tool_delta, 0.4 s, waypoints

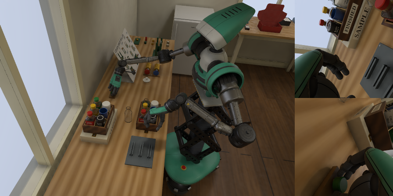R -194 1028 1226, -41 91 -1, 5 1 -100, 27, tips 15 24 125, 24 64 126, 6 68 125, -10 41 66, -22 39 59. L 75 868 769, -19 88 -43, 92 0 -40, 38, tips 15 -20 124, 23 -73 125, 6 -73 125, -10 -40 66, -22 -39 59. Base. Camera 1061, 3 66 75, 100 -5 0

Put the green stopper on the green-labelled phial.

R497500494500500500483t501510498i499496499m500495499r500500496l501500497 L500500500500500500499t500500500m500501500r500500499l500500499 B500500500
